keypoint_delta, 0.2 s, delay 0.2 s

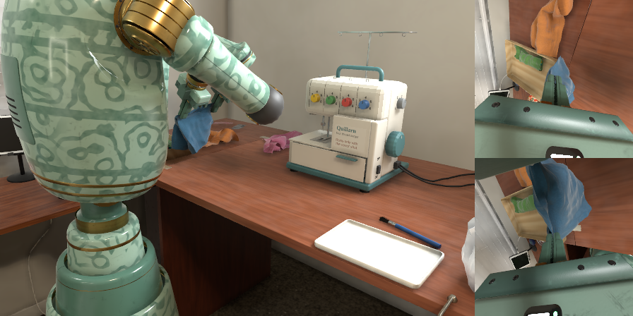R -170 243 1207, -40 82 41, 59 57 -57, 2. L -78 240 1293, -42 82 40, 58 58 -57, 2. Base. Camera 416, 0 31 95, 100 0 0

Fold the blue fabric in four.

R499499501498499501503504496 L501500500501503497496498502 B500500500
